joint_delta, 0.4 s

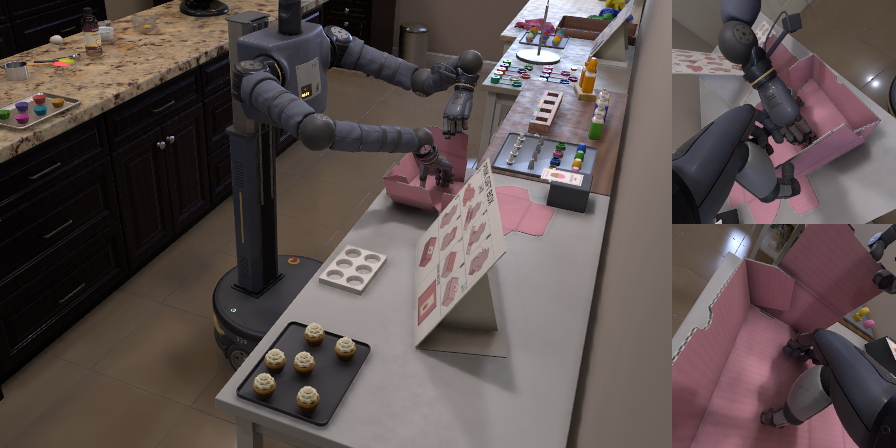R joints 84 25 -99 81 107 -44 -36, 555 6 16, 2 1 -100, 13 99 2, 84, tips 15 -2 124, 21 97 125, 4 96 125, -13 97 122, -28 97 106. L joints 66 26 -43 85 80 -96 -39, 565 106 151, 6 11 -99, -7 99 10, 17, tips 17 -23 107, 17 -66 107, 6 -43 70, -10 -41 61, -21 -39 55. Torso joints 672. Base. Camera 1232 -1685 964, -44 74 -52, 85 52 3

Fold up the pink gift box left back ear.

R488494494489501495491503t502499500i500500500m501504502r500500499l500500500 L522454535219540537295511t498507500i499492500m500500504r500501505l501500504 T499 B500500500
